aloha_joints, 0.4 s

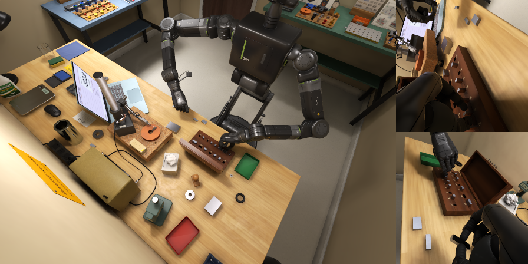R joints 67 67 -87 109 104 -35 -25, 403 -193 851, -11 23 -97, 59 80 12, 0, tips 18 35 106, 19 55 108, 7 45 63, -10 42 56, -22 42 51. L joints 34 43 -51 108 58 -48 -49, 460 112 806, 46 -1 -89, -6 100 -4, 2, tips 14 -34 124, 16 -59 126, 7 -44 66, -10 -42 58, -22 -41 53. Torso joints 297. Base. Camera 943 254 1712, -45 -30 -84, -60 80 4
[0.596, 0.752, -0.892, 1.877, 1.018, -0.835, -0.859, 0.02, 0.014, -0.034, 0.124, 0.016, -0.059, 0.126, 0.007, -0.044, 0.066, -0.010, -0.042, 0.058, -0.022, -0.041, 0.053, 1.164, 1.166, -1.525, 1.901, 1.812, -0.605, -0.437, 0.00, 0.018, 0.035, 0.106, 0.019, 0.055, 0.108, 0.007, 0.045, 0.063, -0.010, 0.042, 0.056, -0.022, 0.042, 0.051, 0.297, 0.000, 0.000, 0.000]

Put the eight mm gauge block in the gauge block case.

[0.608, 0.756, -0.887, 1.891, 1.022, -0.853, -0.846, 0.03, 0.015, -0.034, 0.124, 0.015, -0.061, 0.126, 0.007, -0.041, 0.072, -0.010, -0.041, 0.064, -0.021, -0.039, 0.059, 1.199, 1.169, -1.571, 2.058, 1.307, -0.527, 0.367, 0.00, 0.018, 0.041, 0.104, 0.020, 0.049, 0.104, 0.007, 0.045, 0.063, -0.011, 0.042, 0.056, -0.021, 0.042, 0.051, 0.297, 0.000, 0.000, 0.000]
